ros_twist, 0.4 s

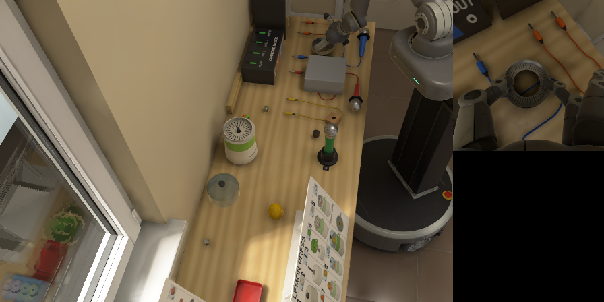R 148 -543 45, 18 -55 -82, -94 -34 3, 58, tips 0 -43 175, 30 123 159, 0 39 177, -30 125 157. Base. Camera 998 915 1595, -11 -56 -82, -93 34 -11

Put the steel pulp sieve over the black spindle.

twist: {linear: {x: 0.001, y: 0.001, z: 0.022}, angular: {x: 0.00, y: 0.00, z: 0.00}}
gripper: {position: 0.088}
thumb: {thumb_x: 0.000, thumb_y: -0.003, thumb_z: 0.001}
index: {index_x: 0.000, index_y: 0.000, index_z: 0.000}
middle: {middle_x: 0.000, middle_y: 0.007, middle_z: 0.000}
ring: {ring_x: 0.000, ring_y: 0.000, ring_z: 0.000}
cmd_vel: {linear: {x: 0.000, y: 0.000}, angular: {z: 0.000}}
